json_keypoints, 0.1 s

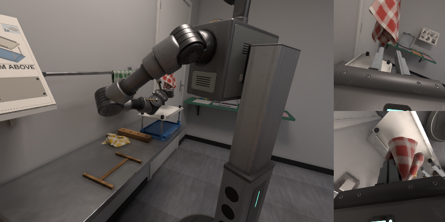R 602 -82 414, 20 10 -97, -98 -5 -21, 2. L 484 8 319, 64 -76 7, -76 -63 12, 28. Base. Camera -382 667 487, 76 -58 -28, -59 -81 7
{"right": {"points": [577.9, -94.3, 530.7, 613.3, -81.9, 416.2, 591.7, -82.9, 411.6]}, "left": {"points": [406.9, 98.9, 309.9, 466.0, -7.6, 321.6, 502.3, 22.6, 315.9]}, "base": [0.0, 0.0, 0.000]}

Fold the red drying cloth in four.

{"right": {"points": [576.6, -94.8, 530.6, 611.8, -85.4, 415.8, 592.3, -84.7, 411.6]}, "left": {"points": [403.4, 92.0, 308.1, 466.3, -11.9, 323.2, 501.5, 19.3, 316.2]}}
